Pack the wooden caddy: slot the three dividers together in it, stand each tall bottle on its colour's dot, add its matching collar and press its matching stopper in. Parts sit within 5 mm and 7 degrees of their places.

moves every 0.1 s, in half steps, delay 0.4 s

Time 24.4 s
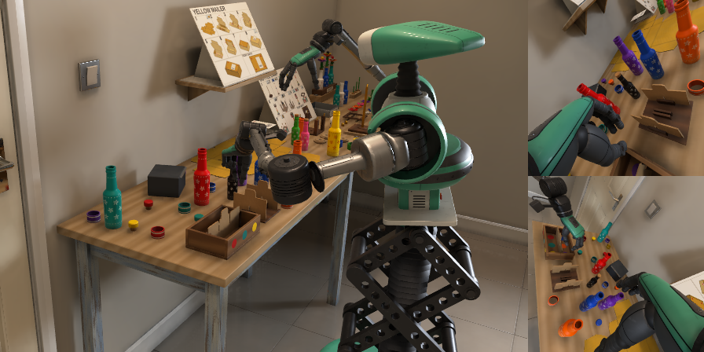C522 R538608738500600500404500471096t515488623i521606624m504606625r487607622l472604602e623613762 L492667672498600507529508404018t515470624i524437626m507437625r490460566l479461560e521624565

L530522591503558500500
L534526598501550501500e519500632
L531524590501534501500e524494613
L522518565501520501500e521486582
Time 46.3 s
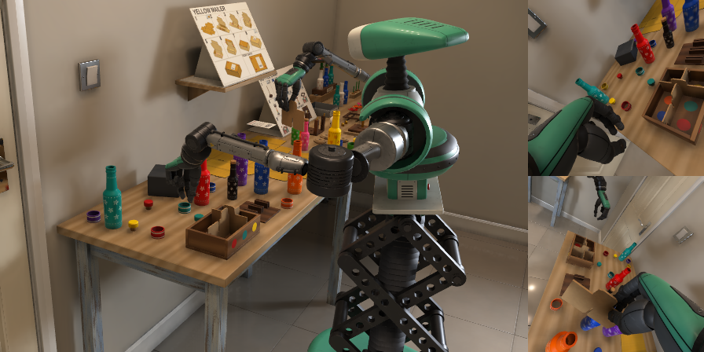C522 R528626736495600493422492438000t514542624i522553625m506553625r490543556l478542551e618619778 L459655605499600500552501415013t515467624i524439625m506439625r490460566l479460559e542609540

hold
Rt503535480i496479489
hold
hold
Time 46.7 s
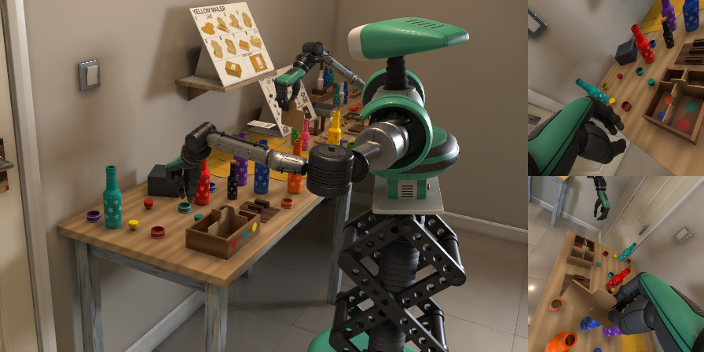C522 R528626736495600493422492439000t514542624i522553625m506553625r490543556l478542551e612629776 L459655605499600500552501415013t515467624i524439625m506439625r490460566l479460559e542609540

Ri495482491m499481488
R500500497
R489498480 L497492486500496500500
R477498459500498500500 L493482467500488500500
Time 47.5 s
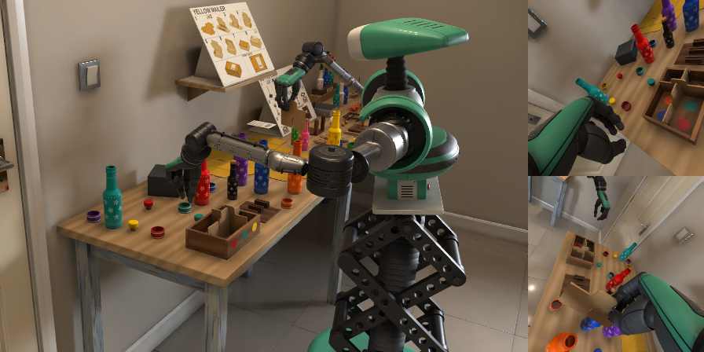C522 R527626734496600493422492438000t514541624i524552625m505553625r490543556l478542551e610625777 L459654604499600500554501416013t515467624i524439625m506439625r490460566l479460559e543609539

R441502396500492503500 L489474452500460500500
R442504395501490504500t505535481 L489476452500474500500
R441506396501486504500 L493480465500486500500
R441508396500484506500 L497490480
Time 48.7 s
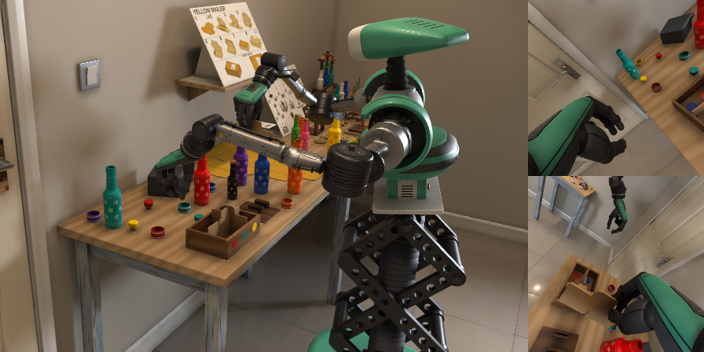C522 R494630677493599493440490420000t514541624i524552625m505553625r490543556l478542551e555631749 L455645586499600500584501445013t515467624i524439625m506439625r490460566l479460559e550606534

R449556410500488506500
R452564416499490504500
R457578427499492504500
R464590440499494504500
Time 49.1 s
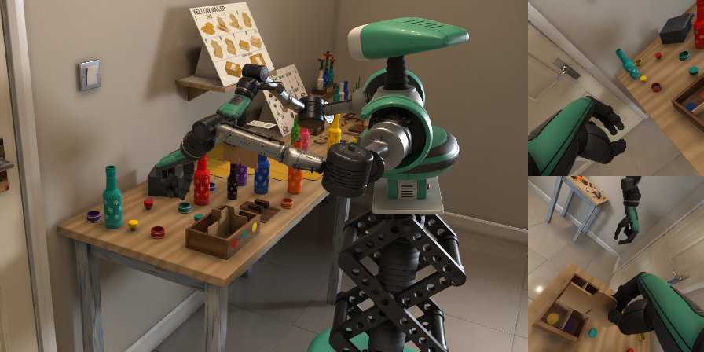C522 R482637658491599493451489413000t514541624i524552625m505553625r490543556l478542551e546631733 L455645586499600500584501445013t515467624i524439625m506439625r490460566l479460559e550606534

R477590459499496501500t505535480i495481490m499480488
R486578477
R494554491499498501500
R499528499
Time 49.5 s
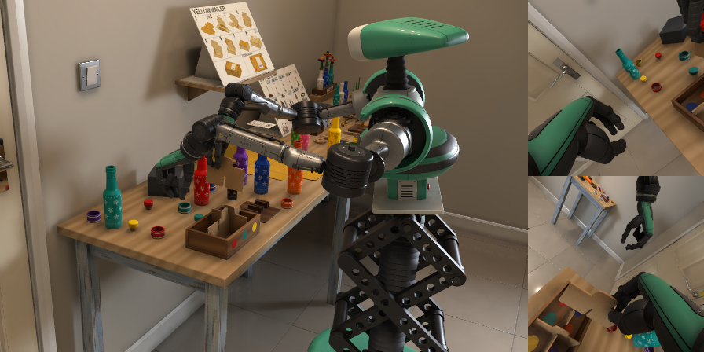C522 R472650641489599493458489410000t514541624i524552625m505553625r490543556l478542551e543634720 L455645586499600500584501445013t515467624i524439625m506439625r490460566l479460559e550606535

R501506501499500501500
hold
hold
R501502501499508501500
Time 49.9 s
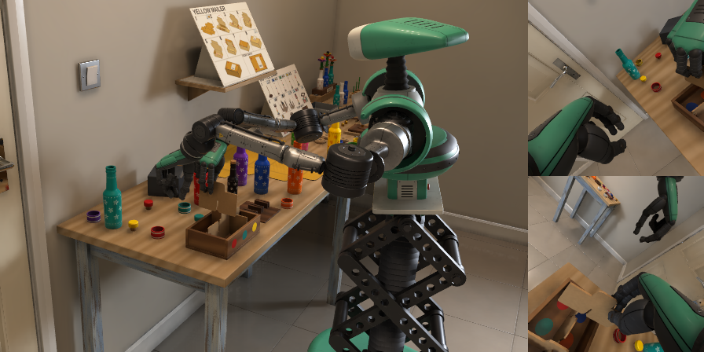C522 R470664637489599493459489409000t514541624i524552625m506553625r490543556l478542551e544638716 L455645586499600500584501445013t515467624i524439625m506439625r490460566l479460559e550606535

R504506504497516506500e508510520
R508514503497516506500
R508520500499512504500
R509532497
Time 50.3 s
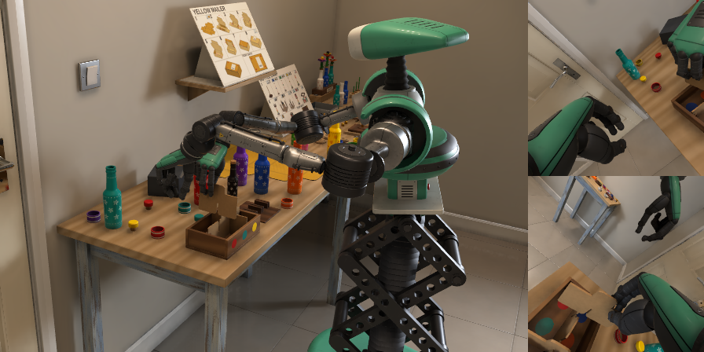C522 R470664637488599492459488409000t514541624i524552625m506553625r490543556l478542551e544638717 L455645586499600500584501445013t515467624i524439625m506439625r490460566l479460559e550606534

R507538496
R507530496
R509516497t506536480m498480487
R504512499499500499500
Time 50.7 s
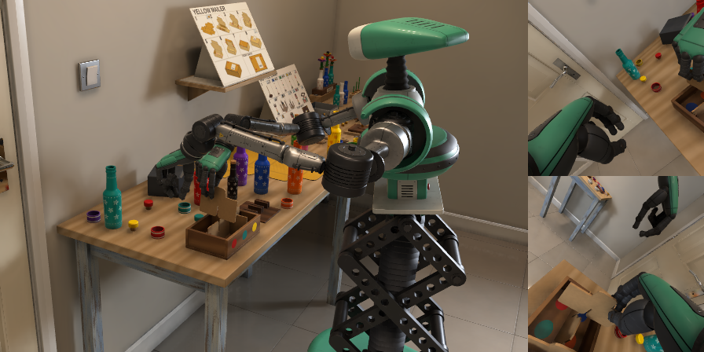C522 R471668637484598492451485414000t514541624i524552625m506553625r490543556l478542551e547641720 L455645586499600500584501445013t515467624i524439625m506439625r490460566l479460559e550606534

R499520501496500496500
R493532504494500489500
R489540506493500484500
R493542504
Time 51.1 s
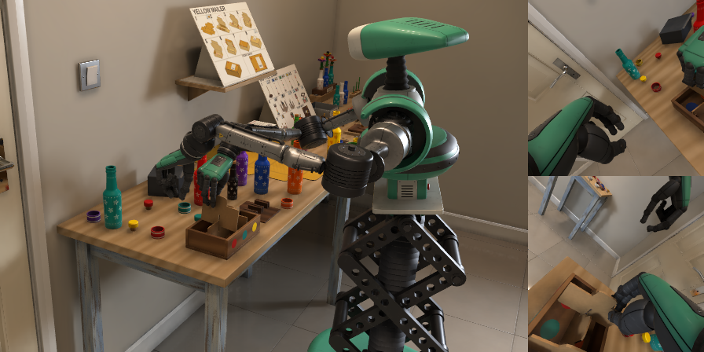C522 R473673636484598492450485414000t514541624i524552625m506553625r490543556l478542551e548644720 L455645586499600500584501445013t515467624i524439625m506439625r490460566l479460559e550606534

R497542503
R500536500
R500530500
R500516500
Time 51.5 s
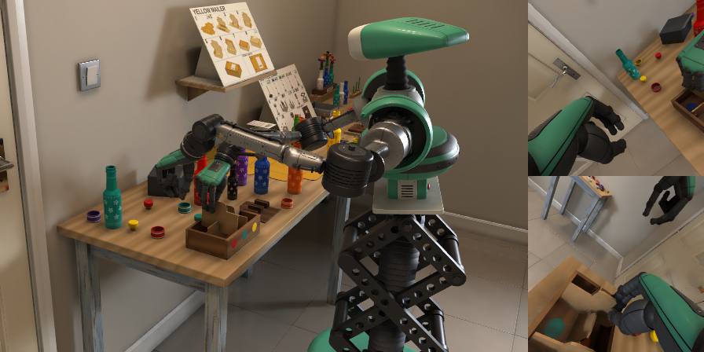C522 R471680637492599488449486415000t514541624i524552625m506553625r490543556l478542551e549645717 L455645586499600500584501445013t515467624i524439625m506439625r490460566l479460559e550606534

hold
hold
Rt504528486i496485493m498484491
R500500500t501510496i499495498m499494497
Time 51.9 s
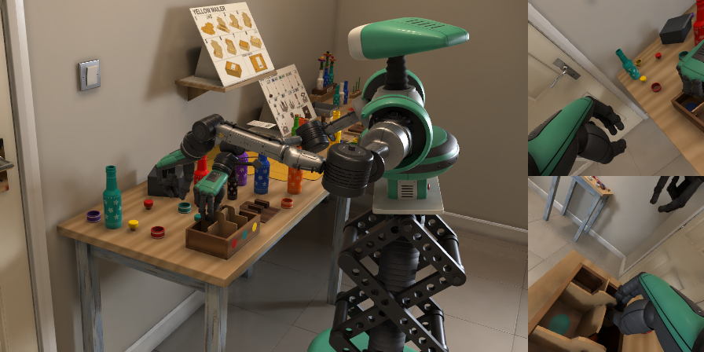C522 R471687637492599488449486415000t515541624i524552625m506553625r490543556l478542551e550647716 L455645586499600500584501445013t515467624i524439625m506439625r490460566l479460559e550606534

Rt500499500i499501500m499500500
Ri498502500m499502500
Rt500499500i500502500m500502500
Rt500499500i500502500m500502500
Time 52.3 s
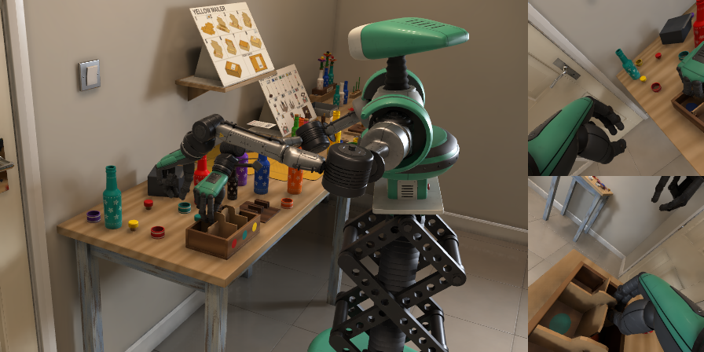C522 R471687637492599488449486415000t515540624i526552625m507553625r490543556l478542551e550647717 L455645586499600500584501445013t515467624i524439625m506439625r490460566l479460559e550606534

Rt500495500i500506500m500506500r500499501l500499501
R500494500t500488500i499511500m500511500r500499502
R500476500t500484500i500516500m500515500r500498506l501498505
R499452504t500482500i499518500m500517500r500499504l501499504
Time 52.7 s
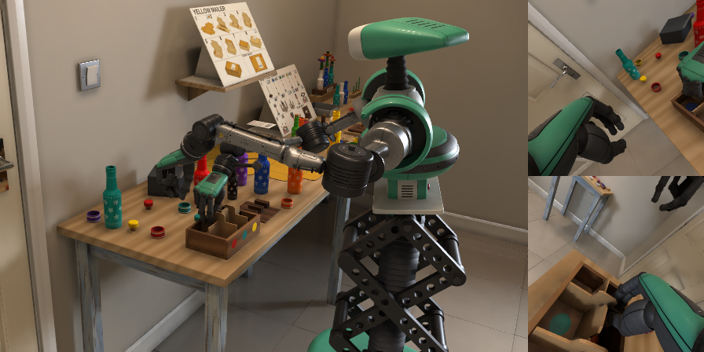C522 R471687637492599488449486415002t515538624i525555625m506556625r490543556l478542551e550647717 L455645586499600500584501445013t515467624i524439625m506439625r490460566l479460559e550606534

R497430520500502500500t500486500i500514500m500514500r500497504l501498504
R494418540501504499500r500499505l500499505
R486416569503506497500
R482424593501508496500e495464555
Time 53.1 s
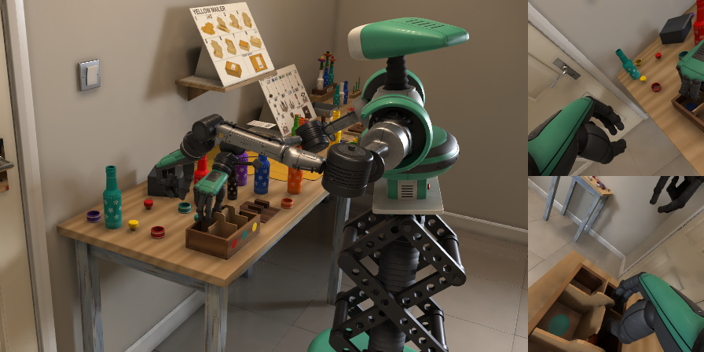C522 R471683637492599488449486415033t515523624i524571625m506571625r490541560l478540555e549646717 L455645586499600500584501445013t515467624i524439625m506439625r490460566l479460559e550606534

R479436610503512494500
R477446617504516493500r500500501
R479454619507518493500
R477460623507518493500
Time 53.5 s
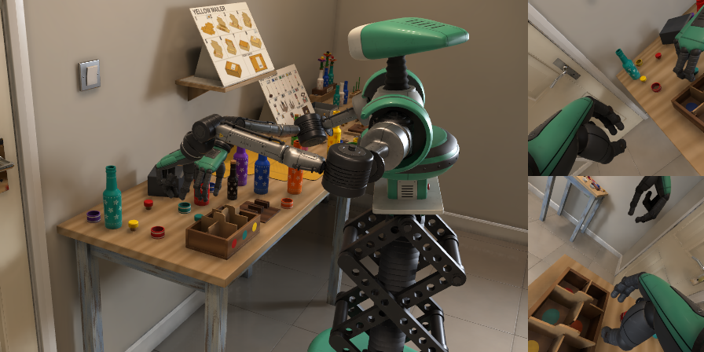C522 R469667650493599490446487417049t515514624i524579625m506580625r490540565l478539559e547640725 L455645586499600500584501445013t515467624i524439625m506439625r490460566l479460559e550606534

R477464623507516493500
R477468623506514494500
R479474619504510496500
R480478609503506497500
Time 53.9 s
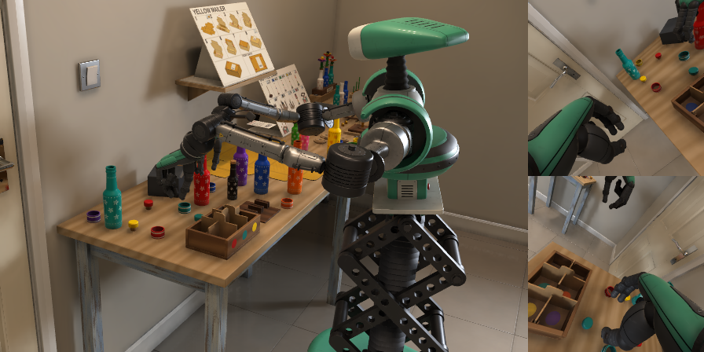C522 R464657674496600494436493423050t515514624i524579625m506580625r490540566l478539560e549634736 L455645586499600500584501445013t515467624i524439625m506439625r490460566l479460559e550606534

R485484585503504497500
R489488561503502500500
R494494531
hold
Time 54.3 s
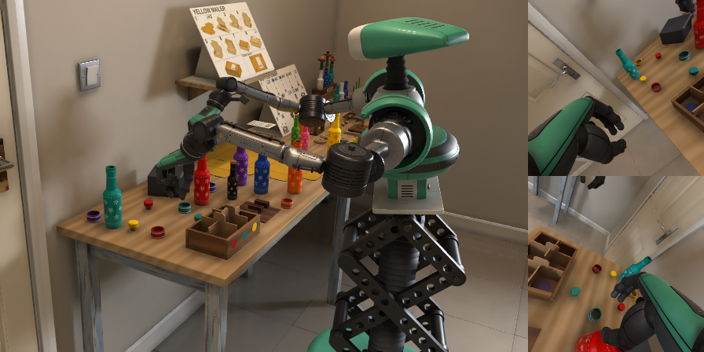C522 R461652695499600496431497428050t515514624i524579625m506580625r490540566l478539560e550631742 L455645586499600500584501445013t515467624i524439625m506439625r490460566l479460559e550606534

R500498500
hold
hold
R500516500t500505500i499495500m500495500
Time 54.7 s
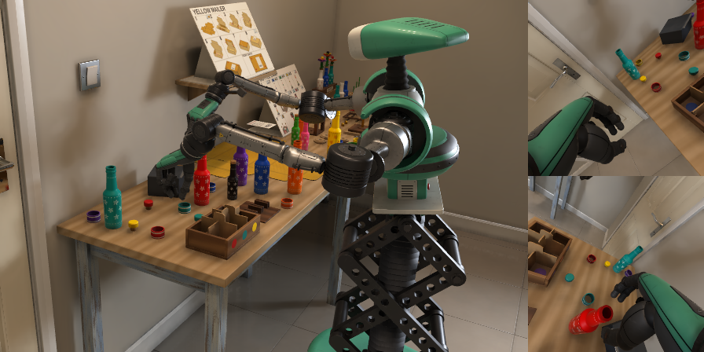C522 R459650706499600498430498429050t515514624i524579625m506580625r490540566l478539560e551628744 L455645586499600500584501445013t515467624i524439625m506439625r490460566l479460559e550606534

R499534499
R499548499t500505500m500495500
R499548499t500504500i500496500m500495500
R500540500t500504500i500496500m500495500
R501528499t500504500i500496500m500495500
Rt500504500i500496500m500495500
